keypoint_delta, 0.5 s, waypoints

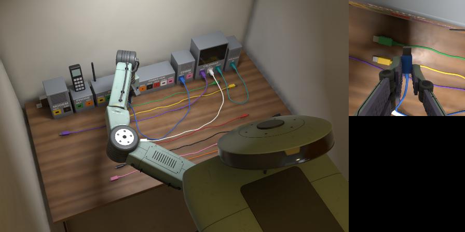R -128 1236 1024, -2 100 3, 81 0 58, 14. Base. Camera 2123, 4 79 61, 100 -6 0

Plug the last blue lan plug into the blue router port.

R523526536512499513494499490 B500500500
